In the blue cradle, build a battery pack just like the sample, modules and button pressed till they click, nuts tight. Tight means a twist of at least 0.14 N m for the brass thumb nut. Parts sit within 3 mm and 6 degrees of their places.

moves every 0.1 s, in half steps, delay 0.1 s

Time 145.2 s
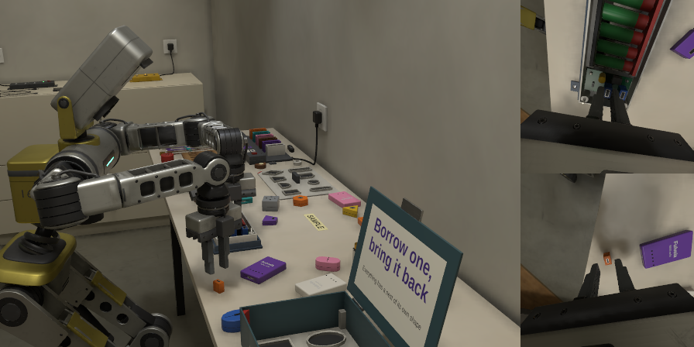C518 R471647541500600500572500569028e407596508 L477649600501600500597499524013e454604667

L498506500
L498506504
L498508506
L500508506
L502508508
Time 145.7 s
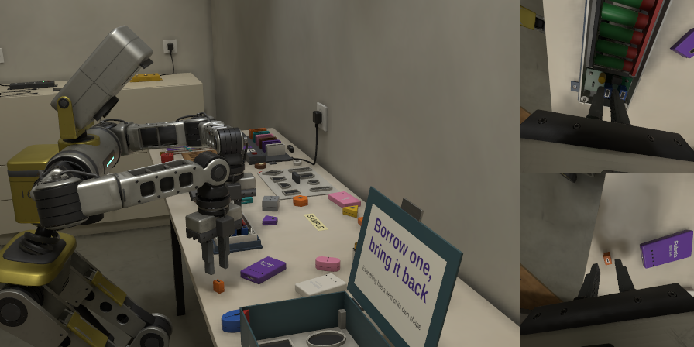C518 R471647541500600500572500569028e407596508 L477649600501600499597500524013e454604668

L502508510
L504508510
L506508506
L508508506
L508508506
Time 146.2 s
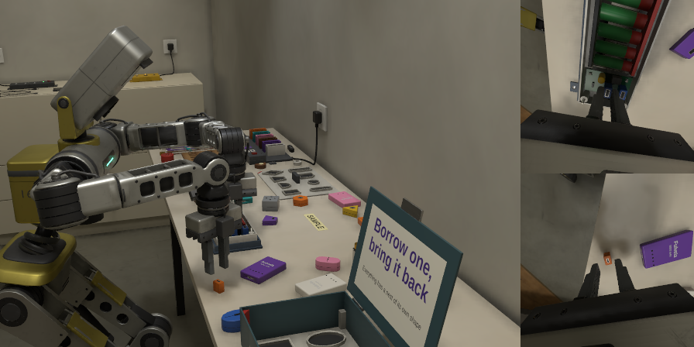C518 R471647541500600500572500569028e407596508 L477649601500600499597501523013e454605669

L508508504
L506508502
L506508500
hold
L504506500
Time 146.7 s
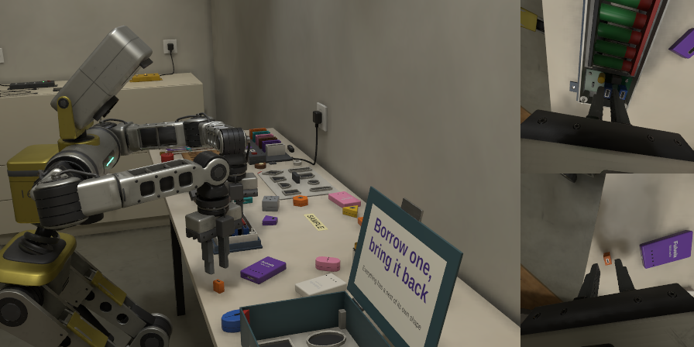C518 R471647541500600500572500569028e407596508 L478649601499600500597501523013e454605668

L502506498
L504508498
L502508500500504498500
L502506498
L500506498500498500500
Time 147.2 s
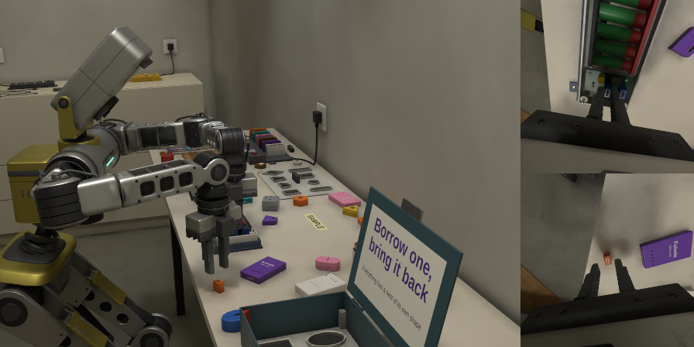C518 R471647541500600500572500569028e407596508 L478649601500600500598500522013e454605668

L500508498500492500500
hold
L500506498498502500500
L498506498498506500500
L498508498500506500500
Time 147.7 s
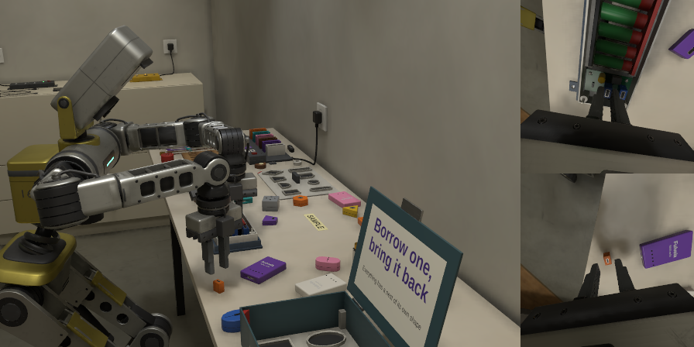C518 R471647541500600500572500569028e407596508 L478649600500600500597500524013e454605668

L500508498500500500500
L500508498500494502500
L498506498500494502500
L500506498500500500500
L500508498500506500500
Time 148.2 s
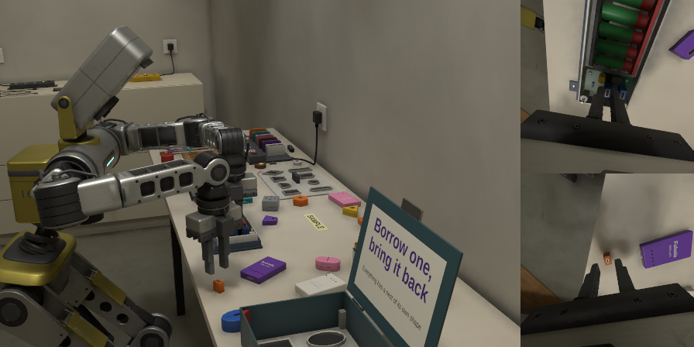C518 R471647541500600500572500569028e407596508 L478649600500600500597500525013e454605667

L498508498500506500500
L500508496
L500506496498496502500
L498506498498492502500
L498508496498496500500
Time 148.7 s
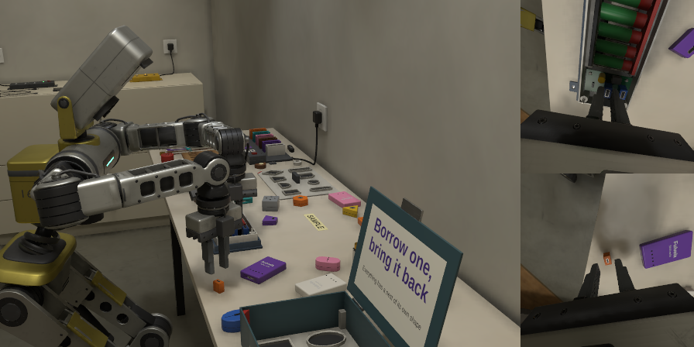C518 R471647541500600500572500569028e407596508 L478649600500600500597500525013e454605667

L498508496500504500500
L496506496500508502500
hold
L496508498498498500500
L496508498498494500500
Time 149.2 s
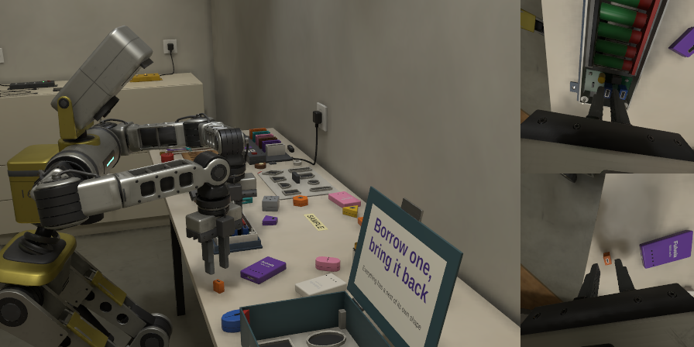C518 R471647541500600500572500569028e407596508 L477649600500600501597499523013e454605667

L498506500
L498508500500502502500
L500508502500506502500
L500508502500506502500
L502506500500500502500
